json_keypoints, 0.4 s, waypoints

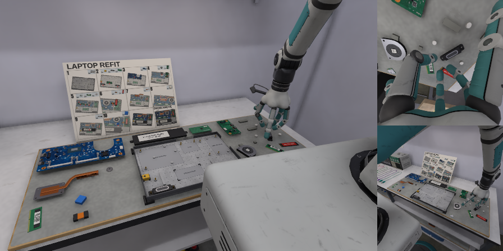R 584 -244 83, 0 0 -100, -38 -92 0, 30, tips 0 -23 147, 112 -36 130, 13 19 147, -14 18 147, -112 -37 129. Base. Camera -6 292 501, 81 -27 -52, -29 -96 5
{"arm": {"points": [585.0, -243.8, 203.2, 594.0, -220.7, 83.2, 574.8, -266.8, 83.3], "thumb": [0.0, -23.1, 147.0], "index": [112.5, -36.3, 129.6], "middle": [13.4, 18.6, 146.7], "ring": [-13.5, 18.4, 146.6], "little": [-112.4, -36.6, 128.9]}, "base": [0.0, 0.0, 0.000]}

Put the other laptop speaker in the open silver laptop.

{"arm": {"points": [597.1, -279.5, 191.1, 608.0, -256.9, 71.1, 586.8, -302.2, 71.0], "index": [112.8, -36.3, 129.4], "middle": [13.2, 18.5, 146.7], "ring": [-13.5, 19.1, 146.6], "little": [-112.4, -36.7, 128.8]}}
